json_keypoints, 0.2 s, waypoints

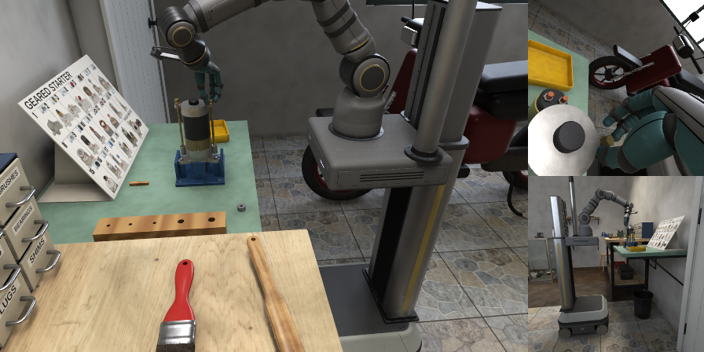R 453 2 1043, 0 1 -100, -58 -82 0, 18, tips 12 26 104, 22 61 107, 6 53 106. Base. Camera 406 919 1379, -8 -84 -53, -100 10 0
{"arm": {"points": [453.8, 1.4, 1163.1, 464.4, 17.5, 1043.1, 442.5, -13.4, 1043.0], "thumb": [11.9, 26.1, 104.3], "index": [22.4, 60.5, 107.1], "middle": [5.5, 52.7, 105.6]}, "base": [0.0, 0.0, 0.000]}

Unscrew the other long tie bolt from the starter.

{"arm": {"points": [454.9, 0.9, 1162.3, 469.6, 8.9, 1042.2, 438.4, -5.3, 1042.4], "thumb": [12.7, 26.0, 104.6], "index": [20.2, 53.0, 105.4], "middle": [5.5, 52.6, 105.5]}, "base": [-0.2, -0.1, 0.000]}
